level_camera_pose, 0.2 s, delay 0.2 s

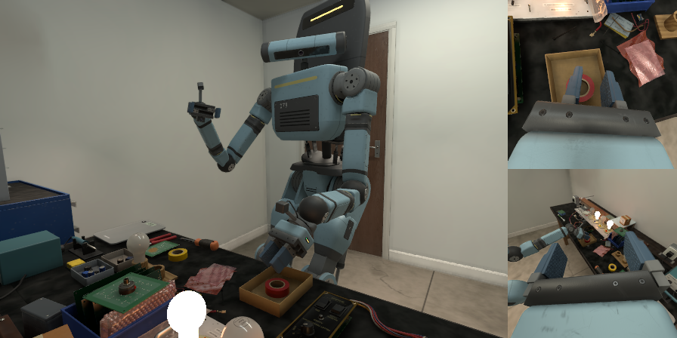R -187 -94 1122, 35 8 -93, -91 -20 -36, 94. L 33 306 640, -67 58 -46, -56 0 83, 32. Camera 379, 0 13 99, 100 3 0
R453476531535508407409480464094 L508576410433558454444500583032

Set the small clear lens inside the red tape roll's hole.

R453477531 L506576413435567465459508591032
